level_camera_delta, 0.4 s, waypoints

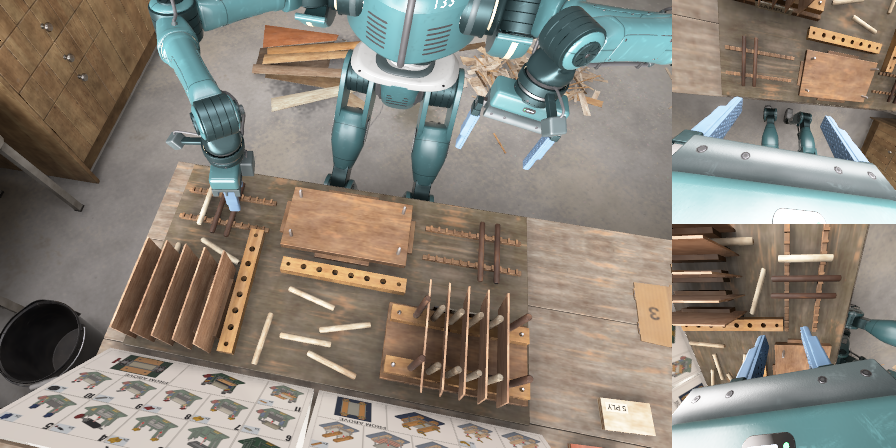R -197 709 415, -7 100 -6, -4 6 100, 46. L 270 588 428, -17 98 -14, -95 -13 27, 110. Base. Camera 874, 0 90 44, 100 0 0

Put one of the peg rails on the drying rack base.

R502519480500559497501 L500500500500500500500 B500500500
